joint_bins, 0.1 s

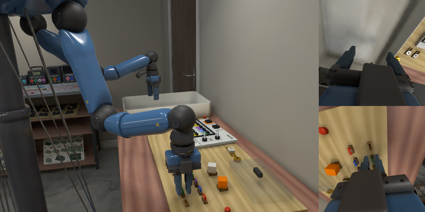R joints 77 14 92 0 -106 44, 182 -644 40, 0 0 -100, -86 51 0, 19. L joints -20 39 69 0 -108 0, 616 20 134, 0 0 -100, -34 -94 0, 94. Torso joints 738. Base. Camera -293 -1116 497, 62 74 -28, 76 -65 -4

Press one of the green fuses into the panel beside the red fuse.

128 128 127 128 129 128 52 128 128 128 128 128 128 255 128 128 128 128
